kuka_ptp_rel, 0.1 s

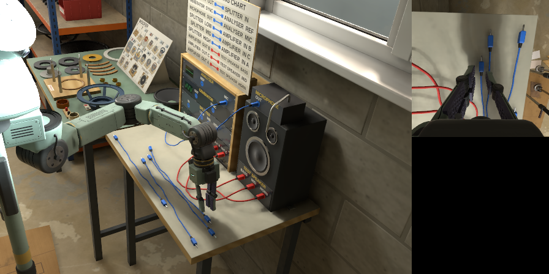R joints -28 89 80 108 -94 -88 9, 658 -253 53, 1 -21 -98, -100 -1 -1, 21. Torso joints 616. Base. Camera 69 -1115 954, 47 71 -52, 86 -51 7

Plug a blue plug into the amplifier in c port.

PTP_REL {A1 -0.27, A2 -0.70, A3 0.41, A4 0.26, A5 0.65, A6 0.52, A7 0.15}
